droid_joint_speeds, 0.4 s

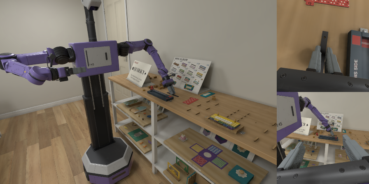R joints 136 89 35 117 150 86 -135, 371 -203 327, -18 98 -7, 95 19 23, 94. L joints 63 106 74 112 49 14 30, 397 522 18, 62 0 -79, 0 -100 0, 15. Torso joints 827. Base. Camera 1279 -391 505, -79 50 -35, 55 83 -5

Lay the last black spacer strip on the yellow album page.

[0.01, 0.03, 0.00, 0.01, -0.02, 0.01, 0.01, 0.00, -0.22, 0.18, 0.36, 0.18, 0.40, 0.12, -0.38, 1.00, 0.000, 0.000, 0.000, 0.000]
